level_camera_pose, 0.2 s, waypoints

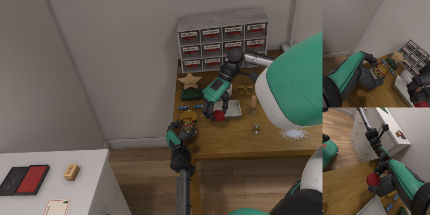R 99 673 764, -1 100 1, -86 0 -52, 38, tips 19 17 125, 23 71 125, 5 68 125, -10 43 56, -22 42 51. L -20 723 767, 55 26 79, 82 1 -57, 47, tips 16 -16 124, 24 -78 125, 7 -78 125, -10 -43 56, -22 -42 51. Camera 771, -10 62 78, 99 16 0
R525668441499600501414500448038t500500500i500500500m500500500r500500500l500500500 L495681442555526579582501443047t500500500i500500500m500500500r500500500l500500500

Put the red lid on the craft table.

R529680440499600500408499461023t502546482i498474492m500479491r501499501 L495681442555527579582501442032t503454481i498524494m498523493l501501501
